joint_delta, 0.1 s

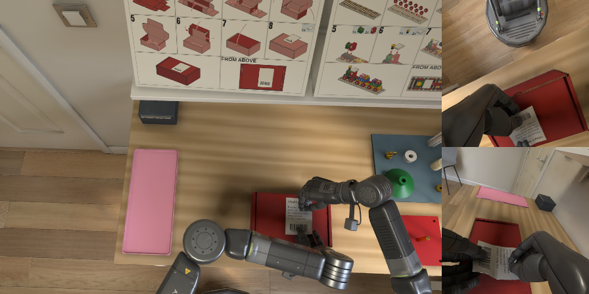R joints 78 32 -61 72 103 -81 -35, 545 -111 106, -27 9 -96, 26 97 1, 0, tips 15 44 124, 21 54 126, 4 50 125, -13 51 122, -28 53 109. L joints 96 -11 -94 81 70 -96 -65, 473 -104 99, 77 35 -53, 48 22 85, 0, tips 15 -42 124, 20 -53 126, 4 -53 125, -12 -48 121, -27 -50 109. Torso joints 208. Base. Camera 309 81 1163, 32 8 -94, 23 -97 -1

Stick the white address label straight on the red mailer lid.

R491499485501500521494501t500504499i499497499m500499499l500500500 L498499499499499501500500t502487495i500509496m500506497r500500500l500500500 T501 B500500500
